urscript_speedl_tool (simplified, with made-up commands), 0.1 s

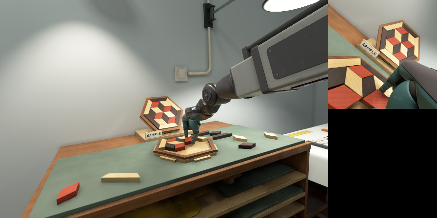R 86 201 639, -8 98 19, -38 -21 90, 13, tips 15 20 122, 16 64 123, 7 33 70, -8 29 65, -16 31 57. Base. Camera 1077, -1 13 99, 100 6 0

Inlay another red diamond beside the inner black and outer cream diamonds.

speedl(in_tool([0.002, 0.008, 0.001, 0.00, 0.00, 0.00]), a=5)
rq_move(255)
set_thumb([0.000, 0.000, 0.000])
set_index([0.000, 0.000, 0.000])
set_middle([0.000, 0.000, 0.000])
set_ring([0.000, 0.000, 0.000])
set_little([0.000, 0.000, 0.000])
set_base([0.000, 0.000, 0.00])
